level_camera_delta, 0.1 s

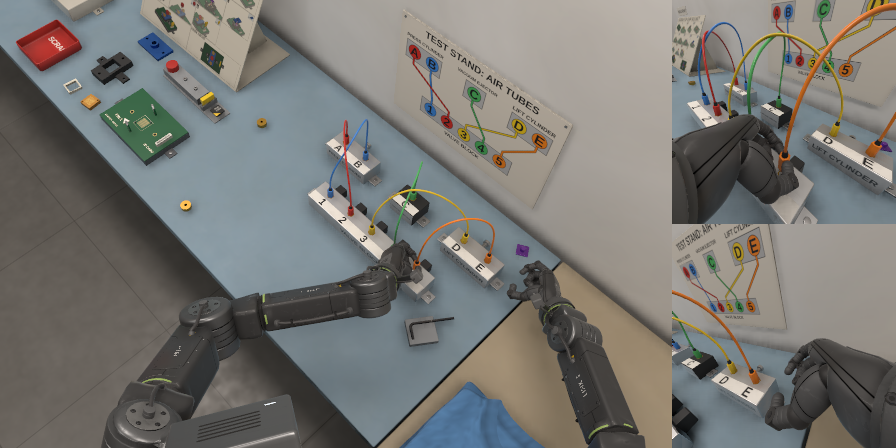R 347 1150 556, -61 64 46, 60 0 80, 17, tips 14 19 90, 14 59 91, 5 37 62, -8 34 55, -18 33 50. L 159 1169 598, 68 72 14, 22 -3 -97, 3, tips 15 -28 90, 16 -49 91, 5 -38 54, -9 -35 48, -19 -35 44. Base. Camera 1235, -1 86 51, 100 1 0

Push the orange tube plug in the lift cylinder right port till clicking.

R500500500500500500501t501499500i500500500m500500500r500500499l500500500 L501504499502500500497t500497499i500503499m500500500r500500499l500500500 B500500500
